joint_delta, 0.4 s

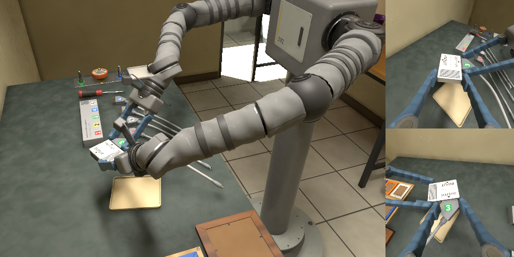R joints 84 6 -95 74 -150 59 45, 719 131 161, 66 34 -67, 43 -90 -2, 51. L joints 92 37 -118 53 -26 59 -105, 744 210 164, 32 -76 -57, -93 -38 -1, 64. Camera 780 941 776, -27 -76 -59, -95 33 1

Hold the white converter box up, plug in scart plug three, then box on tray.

R502493497497497516508510 L500501500501501499501490
